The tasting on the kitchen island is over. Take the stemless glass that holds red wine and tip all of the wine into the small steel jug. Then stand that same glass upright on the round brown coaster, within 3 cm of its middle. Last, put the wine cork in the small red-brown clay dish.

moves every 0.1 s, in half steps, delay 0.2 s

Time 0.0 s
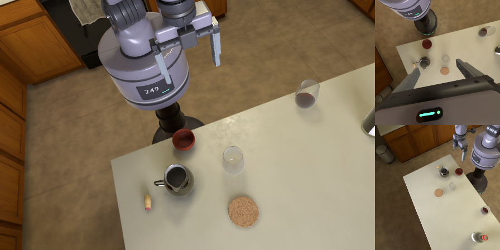C558 R483621355500600500595500530110e440553422

hold
R506508502
R517522504
R534540509504504498500
R545554514510510498500
R551564516515516497500
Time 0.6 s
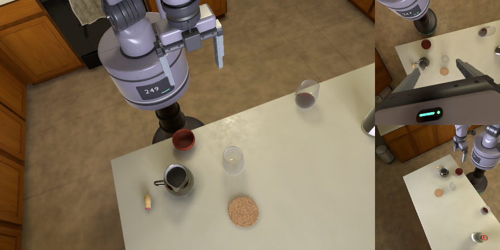C558 R486624356500600500595500530110e441554422

R556568520519520495500
R558570521523524493500
R558568521525526492500
R559566520525526492500
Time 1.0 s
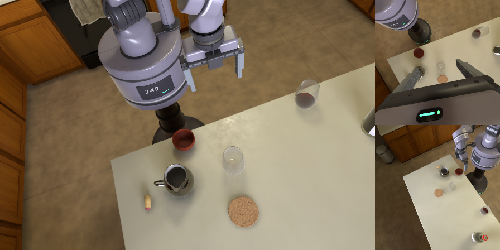C558 R498639360503599513598495517110e448558415

R556566520523524493500
R559566520523524493500
R559566520525526492500
R557566518525526492500
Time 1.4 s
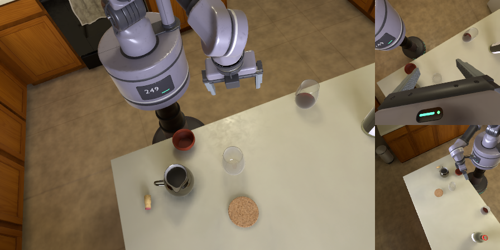C558 R510654364511595530599490496110e456566406

R559566517523526491500
R560566518523526491500
R560564518523528493500
R559564517523528493500
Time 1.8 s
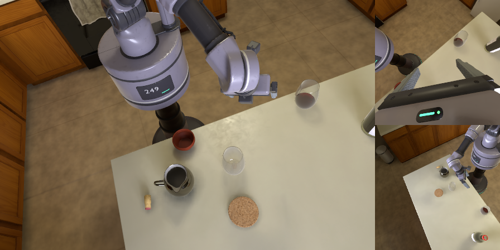C558 R523669369522587544596489475110e463576397

R559564517523526491500
R560564515523526491500
R560566515523528493500
R560566515523528493500
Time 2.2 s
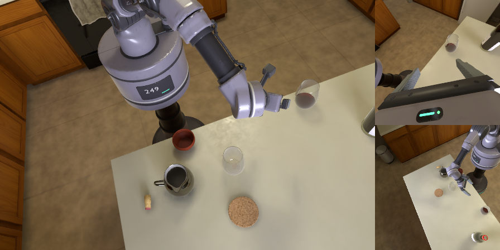C558 R537683373535577554589492455110e469589390

R561566514522526492500
R558564514519522492500
R554562513513518493500
R544552510507512495500
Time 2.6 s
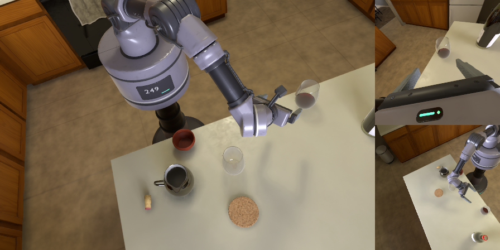C558 R550698376548565559579498438110e475605386

R532538508503506497500
R520522504501504498500
hold
R501500498
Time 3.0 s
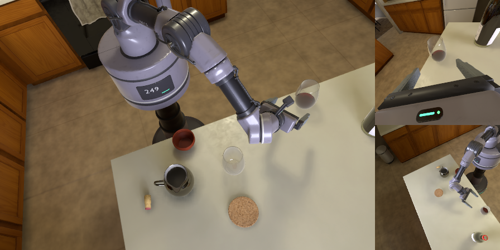C558 R559708379553560560575501433110e480619385

hold
hold
R508504506
R517512517
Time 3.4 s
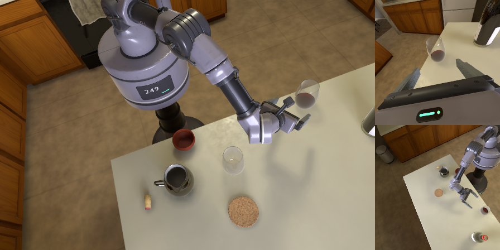C558 R559708378554560559574500433110e480618385

R528520528
R540528540
R548536549
R555542555
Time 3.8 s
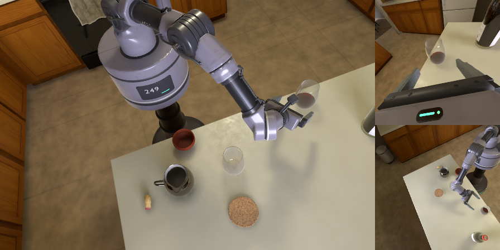C558 R564712383553560559574500433110e483620387

R553544556
R545540549
R535534539
R528528528
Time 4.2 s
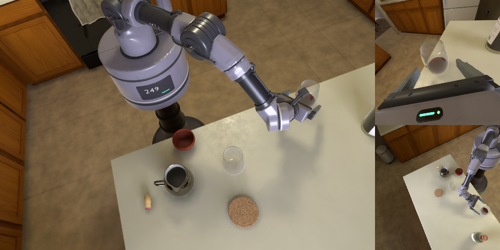C558 R576722396553560560574501433110e491631394

R524522522
R519520521
R513514513
hold
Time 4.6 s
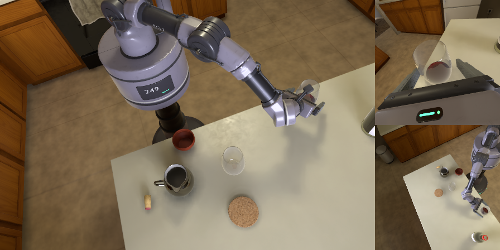C558 R581727401553560559574501433110e493636397

hold
R500500500498502499460
R500500500500502500460
R500500500500500500460
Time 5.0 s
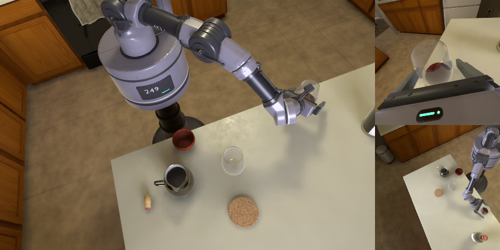C558 R582728402554560559574500433110e494638398

R500500500500500500461
hold
hold
R500500500
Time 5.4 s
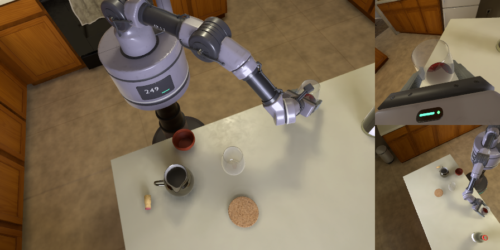C558 R582728403554560559573500432082e494637399

hold
hold
R494482498
R487462494
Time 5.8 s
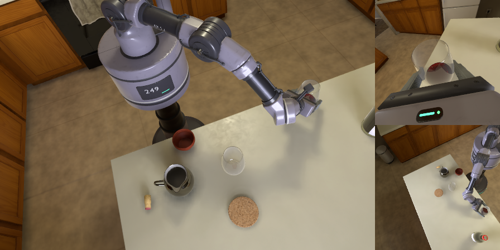C558 R582728403554560559573500432082e494637399

R466450485500502500500
R441448475500508500500
R423454465502516501500
R413464461502524501500
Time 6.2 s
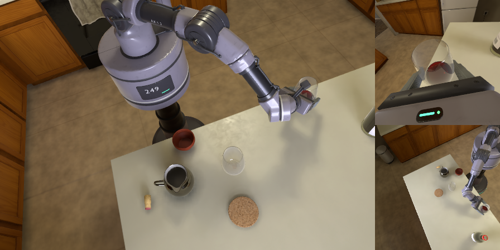C558 R577720400556560557571499430082e493627397

R409474457502528501500
R406482454502532501500
R406484454502534501500
R404484456502534501500
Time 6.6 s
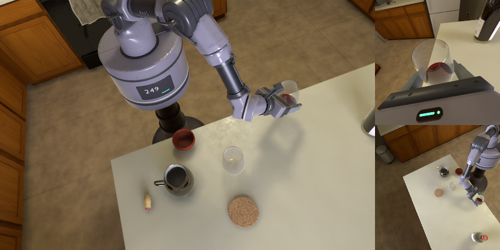C558 R558713391567560544556499417082e483606392

R404486456502534501500
R406486454502534501500
R407486453503534503500
R406486454507534503500
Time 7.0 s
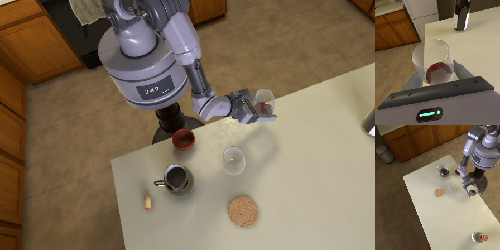C558 R536709381576560525531500405082e470595387

R412486459515532504500
R421488464520530504500
R428490468523528503500
R432490470526526503500
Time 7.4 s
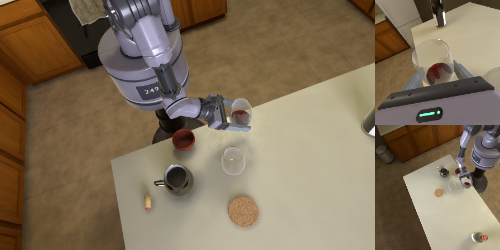C558 R514706371580560509503510401082e453587381

R433490471529524503500
R433490471528524500500
R433488471528524497500
R434488470528524497500
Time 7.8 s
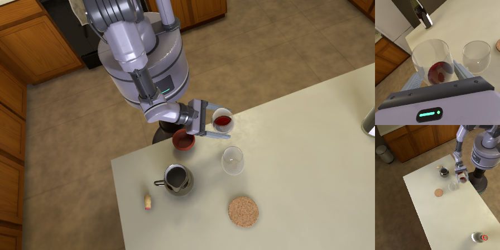C558 R501704365580559506487528405082e443586379

R433488469527524496500
R430488469527524496500
R426488468522520495500
R426488468517514495500
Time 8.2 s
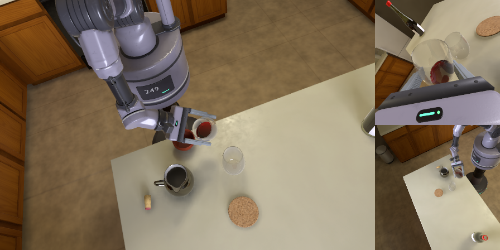C558 R484701358583556503469550419082e426586376

R439490474510508498500
R458494482504504498500
R479496491
hold
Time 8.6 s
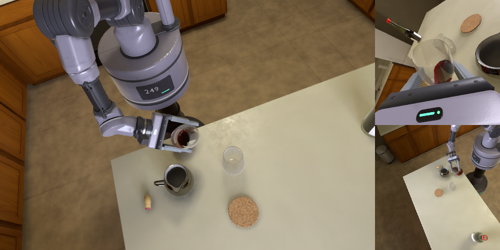C558 R472699353585553501465557425082e417587376

hold
hold
R498500499507500498500
R498498496514500496500
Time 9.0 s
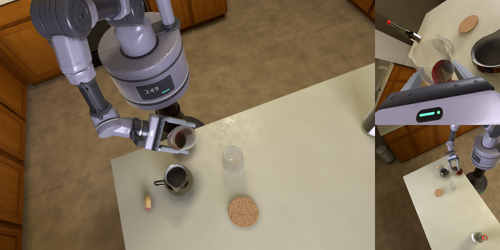C558 R470699352585553501465557426082e415587376

R498498493519500492500
R496498492526500490500
R496496489532500490500
R497494487533500488500
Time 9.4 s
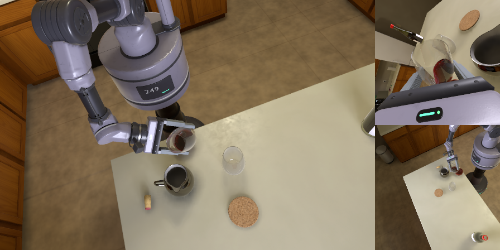C558 R470698351587548509468570436082e414592373

R499494489533500488500
R498494490533502488500
R496494492530502488500
R496494492529500490500
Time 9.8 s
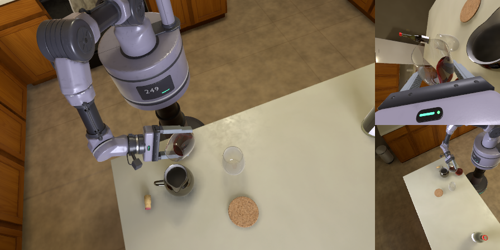C558 R469697348591538519474585454082e412598370

R498492496526500490500
R500490497523500491500
R500490497520500491500
R500492497518502491500
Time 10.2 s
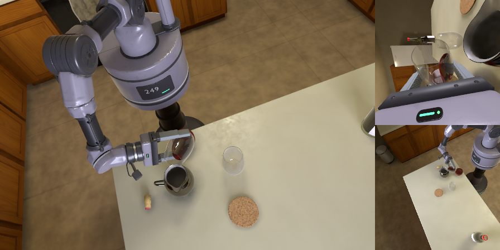C558 R468696347593526526481594473082e411607367

R500494497518502494500
R498494496517500495500
R500494497516500493500
R500494497516500493500
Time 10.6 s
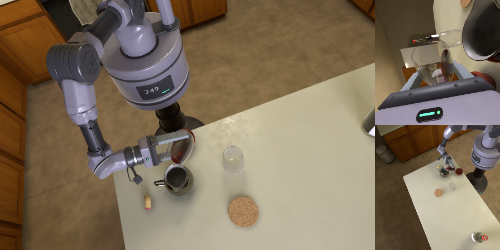C558 R468694346594517528486598488082e410612366

R498494496516500493500
R498492496516500493500
R498492496518500494500
R498494493517500495500
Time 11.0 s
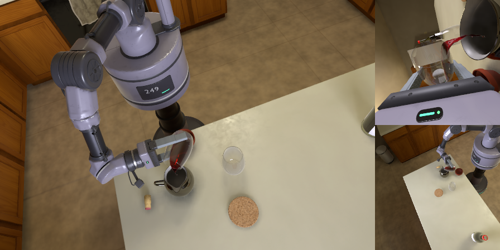C558 R468693345595508530491600500082e410618364

R498494493515500494500
R498492493516502493500
R498492493518502494500
R496490492518500494500
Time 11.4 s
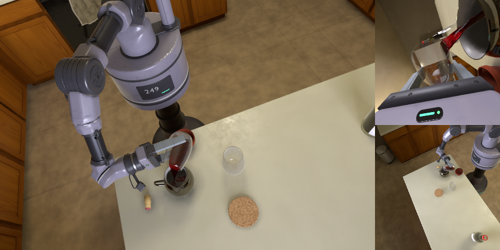C558 R467691344595500531495599513082e410622364

R498488490519500492500
R497488487520500491500
R496488486522500492500
R496486486523500491500
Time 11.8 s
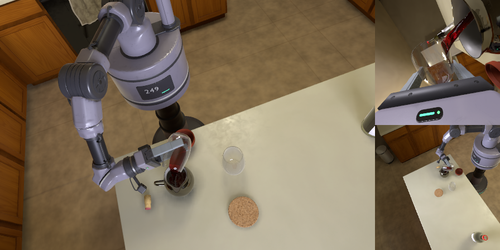C558 R467689342595491530500596528082e409627363

R494486485523502491500
R494488485525502492500
R494490488519500492500
R498492490513500493500
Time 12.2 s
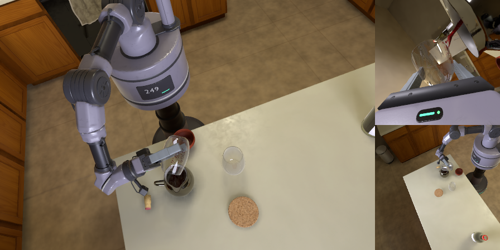C558 R465686338594478527507588547082e409634363

R499496494
hold
hold
hold
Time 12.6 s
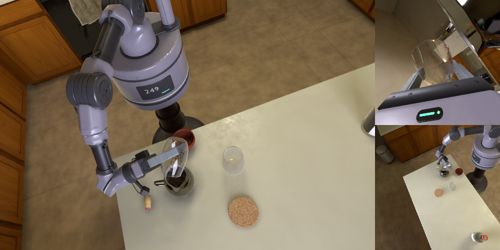C558 R465685337593474525509585552082e409636363

R501502506495500503500
R504504511488500506500
R506508515481500508500
R506514518474500510500
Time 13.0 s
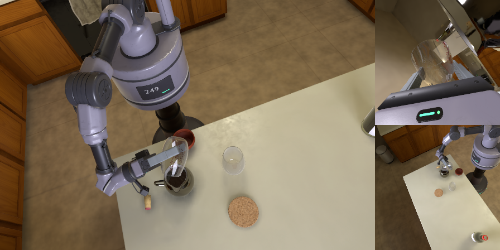C558 R465685338594477526508587549082e409634363

R506518518470500512500
R506518518467498512500
R506516518467498512500
R506512518466500513500
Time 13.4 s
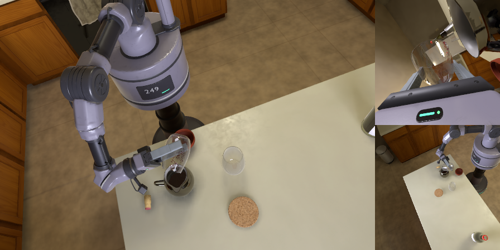C558 R467688341595488529502595531082e409630363

R508508512466500513500
R512504504467498512500
R518500494467498512500
R523496485466498513500
